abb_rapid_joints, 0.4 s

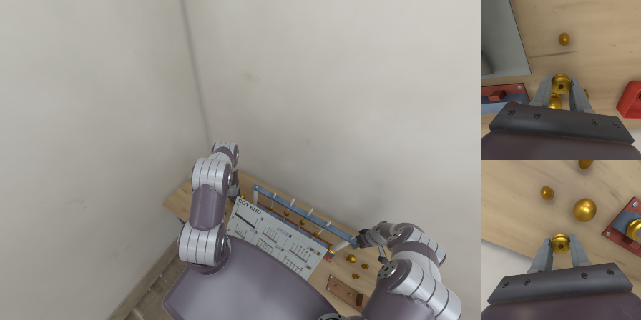R joints 18 80 21 47 0 32 -57, 521 -334 52, 0 0 -100, -63 77 0, 34. L joints 25 56 48 70 1 5 -42, 376 333 50, 1 1 -100, 28 96 1, 35. Torso joints 861. Base. Camera 11 42 974, 55 36 -76, 55 -84 0
T_ROB_R: MoveAbsJ [17.7,80.2,20.7,46.5,0.5,32.4,-57.4], vmax, fine, tool0;
T_ROB_R: g_MoveTo 34.3;
T_ROB_L: MoveAbsJ [24.8,56.4,47.6,69.7,1.1,5.4,-42.3], vmax, fine, tool0;
T_ROB_L: g_MoveTo 35.2;
Set_torso [860.8];
Set_base [0.0,0.0,0.0];

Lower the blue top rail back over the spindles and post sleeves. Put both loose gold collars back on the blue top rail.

T_ROB_R: MoveAbsJ [18.0,54.4,29.9,67.6,0.0,28.5,-69.4], vmax, fine, tool0;
T_ROB_R: g_MoveTo 24.2;
T_ROB_L: MoveAbsJ [22.3,41.4,45.2,79.6,2.3,13.0,-24.2], vmax, fine, tool0;
T_ROB_L: g_MoveTo 25.2;
Set_base [-0.2,-0.1,0.0];
